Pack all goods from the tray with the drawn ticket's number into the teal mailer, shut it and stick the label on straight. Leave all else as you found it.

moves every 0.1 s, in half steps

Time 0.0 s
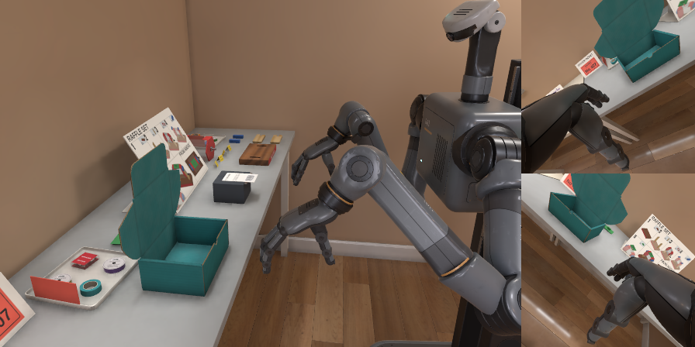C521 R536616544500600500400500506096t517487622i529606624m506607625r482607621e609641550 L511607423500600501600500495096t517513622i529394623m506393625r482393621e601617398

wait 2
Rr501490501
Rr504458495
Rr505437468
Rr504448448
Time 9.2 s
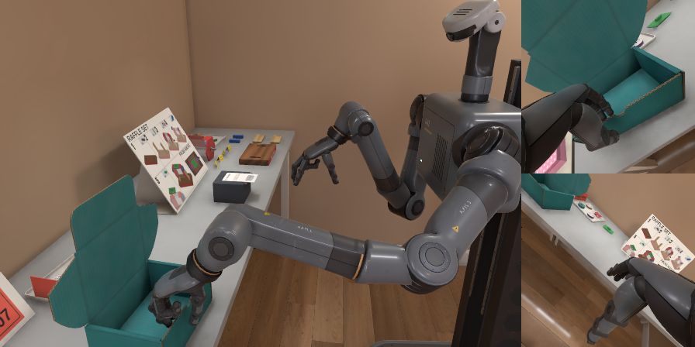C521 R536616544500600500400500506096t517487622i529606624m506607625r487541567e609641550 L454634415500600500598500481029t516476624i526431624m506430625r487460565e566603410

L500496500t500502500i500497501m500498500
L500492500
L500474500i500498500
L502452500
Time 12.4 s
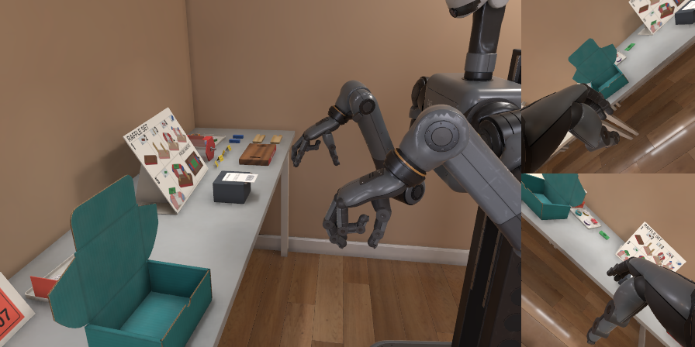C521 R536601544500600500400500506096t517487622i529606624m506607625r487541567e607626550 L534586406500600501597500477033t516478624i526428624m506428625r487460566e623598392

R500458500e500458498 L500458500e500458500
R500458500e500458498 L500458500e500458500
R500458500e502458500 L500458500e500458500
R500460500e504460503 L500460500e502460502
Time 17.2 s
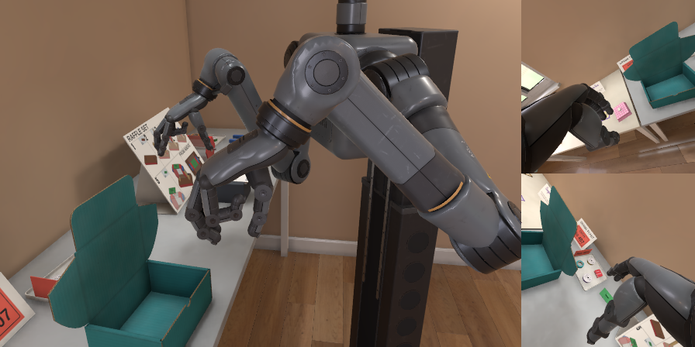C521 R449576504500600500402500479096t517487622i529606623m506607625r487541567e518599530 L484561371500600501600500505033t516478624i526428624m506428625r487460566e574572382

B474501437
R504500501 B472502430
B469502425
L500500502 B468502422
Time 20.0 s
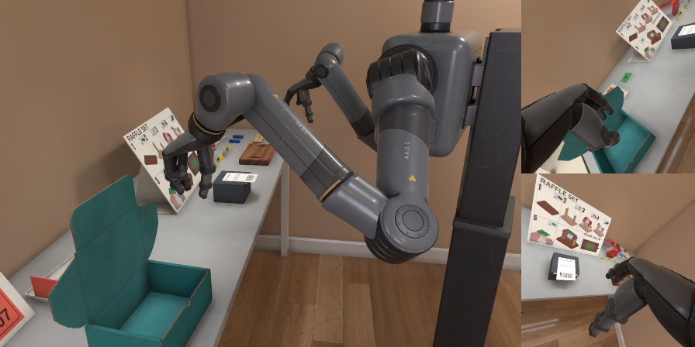C521 R526577590497600506435494576087t517496624i528598625m506600625r487540567e597599554 L460580439501600501583500445033t516478624i526428624m506428625r487460566e550579396

R480506586507538505500t500500499i500496500m500496500r500501500e503488569 L490586450500482502500
R482508588509538506500t500499499m500496500e507482582 L489586452498482500500
R482506588507538505500t500496498i500499499m500496500e498480562 L489582454498482500500
R481506584507538505500t500501499e484482538 L489584452500480502500
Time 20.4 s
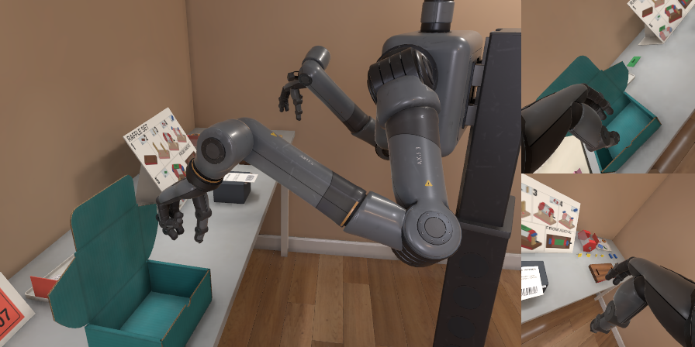C521 R522578609496599512459488591078t517499624i528593625m506595625r487541566e597595569 L458599428501600500590499457033t516478624i526428624m506428625r487460566e560582399

R480504574507534505500t500503500m500498500 L488586449500482502500
R487504555506524503500t500513501i500494501m500494500r500500498 L490584450500484500500
R492502537506516503500t500501500i500499500m500500499r500499500 L491576454500484500500
R497502518i500501500m500501500r500500501 L493556467500486502500
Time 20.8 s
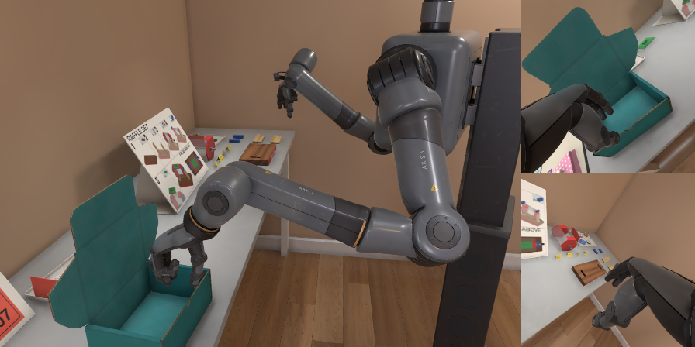C521 R518579622496599516478483596066t517507624i527589625m506590625r487540565e593592572 L455617418501600501595500469033t516478624i526428624m506428625r487460566e566585403

Rt500494499 L495536479498492502500
R500500500500500500500 L500516490498496500500
hold
hold
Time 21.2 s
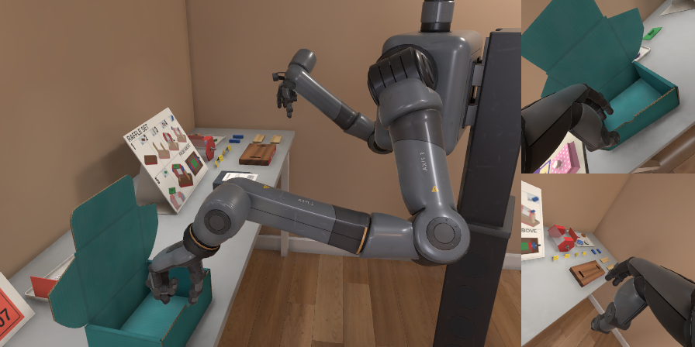C521 R518579623496598517479483596074t517501624i528592625m506593625r487541567e592592573 L455622415500600500596500473033t516478624i526428624m506428625r487460566e566586404

hold
hold
hold
Rt500506500i500496500m500495500 L498508500t501497500m500501500
Rt500512500i499490500m500489500 L498520498t501493499i500502500m500503499r500500499
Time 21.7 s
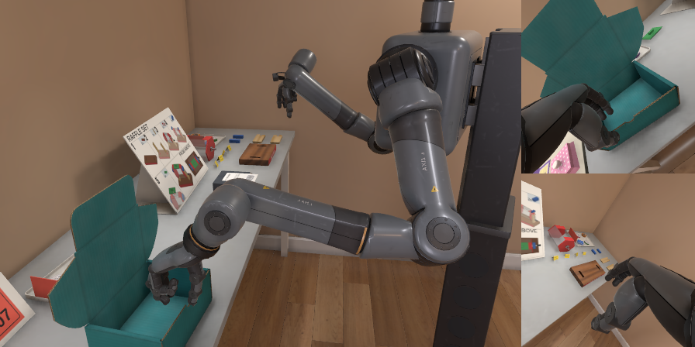C521 R518579623496598517479483596069t517504624i527590625m506590625r487541567e592592573 L455624415500600500596500473031t517477624i526428624m506429625r487460566e566586404

Ri499489500m500488500 L499534496t500497500i500504500m500504500r500500501
Rt500503500i500499500m500499500r500500499 L499544496t500496499i500502500m500502499r500500499
Rt500509500i500497500m500497499r500500498 L501540496502502502500t500500501m500501500r500500501
Rt500502500m500498500r500499500 L501532496t500497500i500504500m500505500
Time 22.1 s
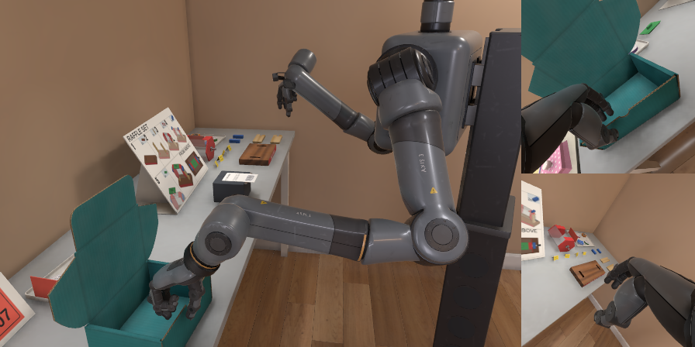C521 R518579623496598517479483596052t517514624i527583625m506583624r487541566e592592573 L455632414500600500596500472025t517473624i526431624m506432624r487460566e567587406

Rt500505500m500495500r500499500 L500520498m500504500
Rt500498500m500499500r500500501 Lt500495500i500504500m500504500
Ri500499500 L500500500i500504500m500504500
Lt500496500i500504500m500504500
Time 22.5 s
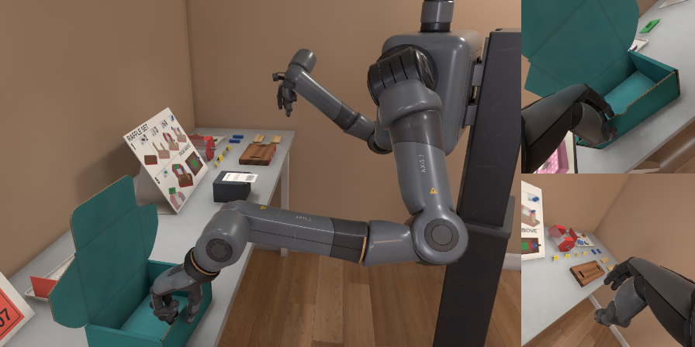C521 R518579623496598517479483596050t517514624i527580625m506580624r487540567e592592573 L455634414500600501596501472015t517469624i525436624m506437624r487460567e567588406

Lt500499500i500501500m500500501
Lt500494498i500502499m500502499r500500499
Lt500499500i500502500m500501500r500500499
Lt500497499i500502500m500503499
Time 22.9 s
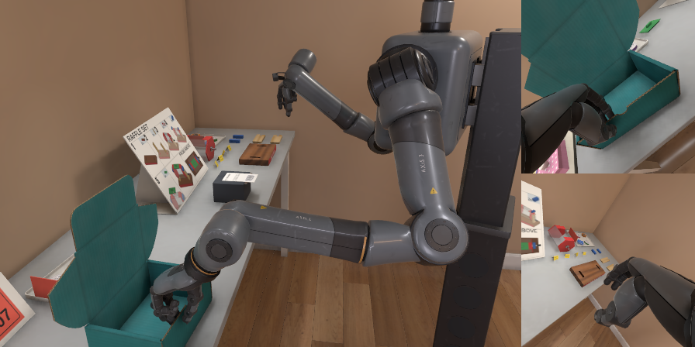C521 R518579623496598517479483596050t517514624i527580625m506580624r487540567e592592573 L455634414499600500596501472009t517465623i525439624m506439624r487460566e567588406

Lt501492497i500504499m500505498r500500498
Lt500500501i500501500m500501500r500500501
Lt500500501i500503500m500503501
Lt499507502i500502501
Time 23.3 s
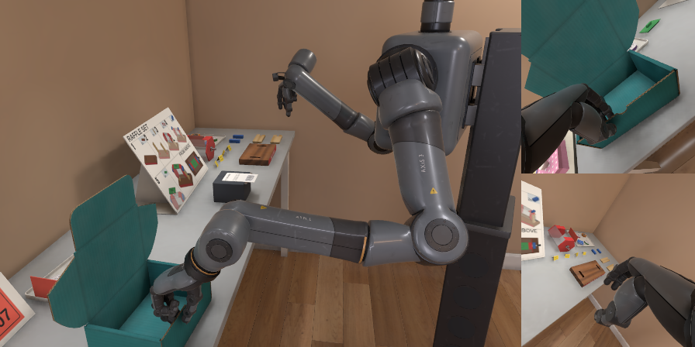C521 R518579623496598517479483596050t517514624i527580625m506580624r487540567e592592573 L455634414499600500596501472005t517464623i525442624m506443624r487460567e567588406

Li500503501m500504501
Li500504500m500500501
Li499505500m500499500
Lt501495499i500502499m500503499
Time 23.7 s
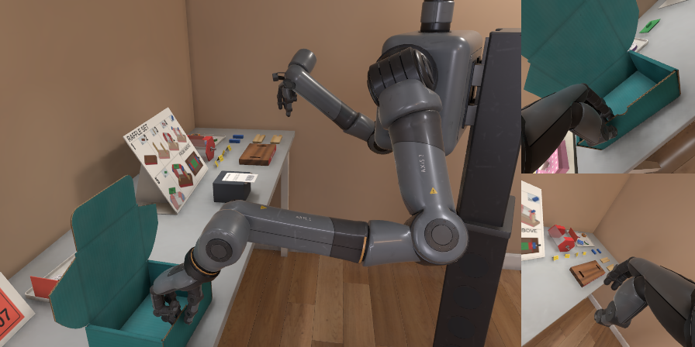C521 R518579623496598517479483596050t517514624i527580625m506580624r487540567e592592573 L455634414499600500596501472006t516468624i524446625m506444625r487460567e567588406

Lt501487497i500504498m500507497r500500497
Lt502481494i500507497m500509496
Lt502484494i499507497m500507496r500500497
Li499508497m500508496r500500497
Lr500500497
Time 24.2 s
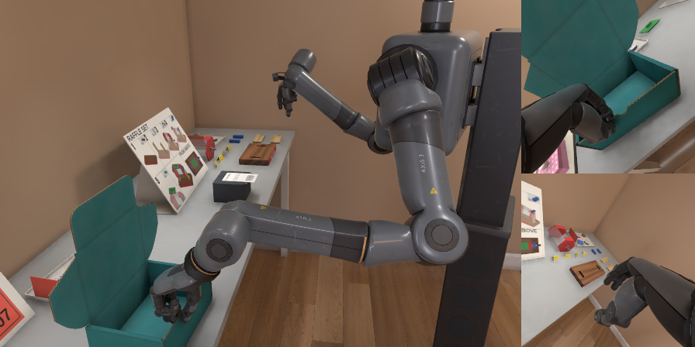C521 R518579623496598517479483596050t517514624i527580625m506580624r487540567e592592573 L455634414499600500596501472000t517462622i524447624m506447624r487460563e567588406

L501500504t502486495r500500497
L503500517r500500497
L507500535
L510498554m500507497r500499497
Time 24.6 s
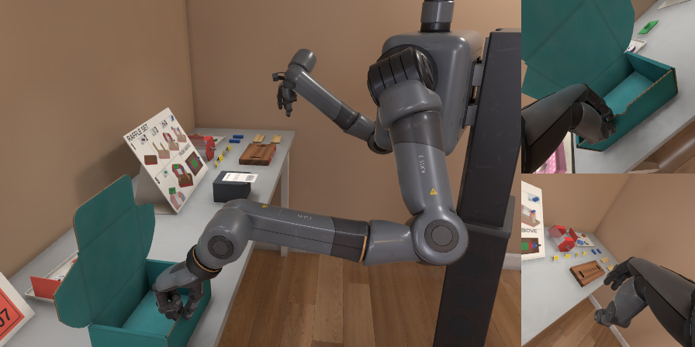C521 R518579623496598517479483596050t517514624i527580625m506580624r487540567e592592573 L455634418499600500596501472000t517462623i524447624m506448623r487460559e568588408

L511498569500498500500
L510498575
L512500575m500505497r500499499
L513500573
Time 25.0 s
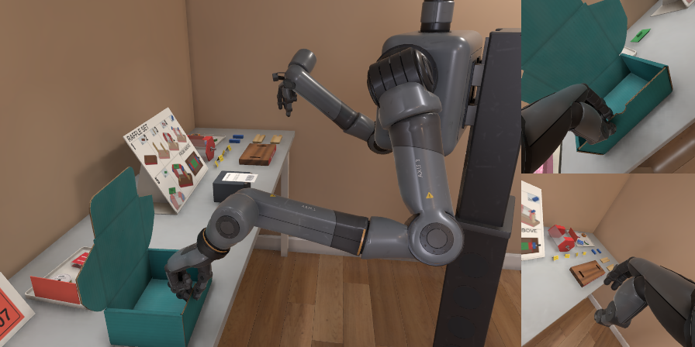C521 R518579623496598517479483596050t517514624i527580625m506580624r487540567e592592573 L458634433500600500596500473000t517462623i524447624m506449624r487458557e570592414

L513500573
L513500573500498500500
L512500575
L510498575
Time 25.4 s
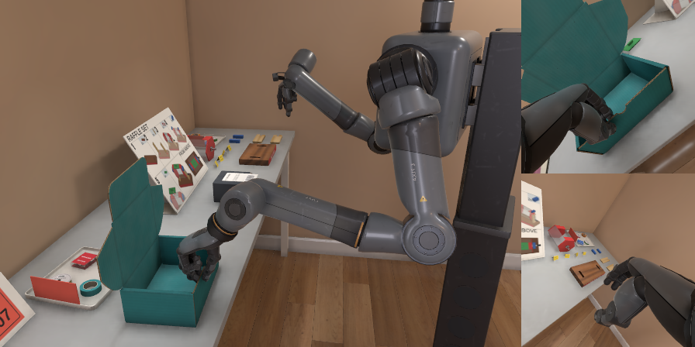C521 R518579623496598517479483596050t517514624i527580625m506580624r487540567e592592573 L461634449499600500596501474000t517462623i524447624m506449623r487458557e571595421

L512500575e493506509
L512500575e491504507
L513500573502498500500e493508519
L512500575e486506512
